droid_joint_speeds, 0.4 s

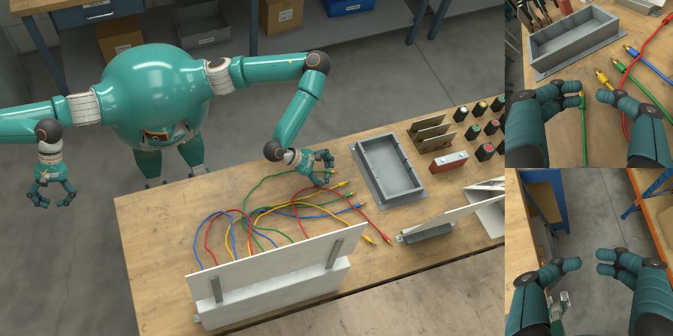R joints 163 111 -96 137 -87 105 -25, 396 -369 1099, 49 -30 -82, -27 -95 18, 18, tips 0 -18 129, 12 17 131, -12 17 130. L joints 141 93 -126 126 -125 101 22, 470 488 950, 25 78 -57, 85 -46 -26, 18, tips 0 18 129, 12 -17 131, -12 -17 131. Torso joints 386. Base. Camera 1156 -19 2390, -47 16 -87, 31 95 0

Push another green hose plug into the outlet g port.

[0.00, 0.00, 0.00, 0.00, 0.00, 0.00, 0.00, 0.85, 0.000, 0.000, 0.000, 0.000, 0.000, 0.000, 0.000, 0.000, 0.000, -0.06, 0.05, -0.02, 0.02, -0.02, 0.01, 0.12, 0.86, 0.000, 0.000, 0.000, 0.000, 0.000, 0.000, 0.000, 0.000, 0.000, 0.000, 0.000, 0.000, 0.000]
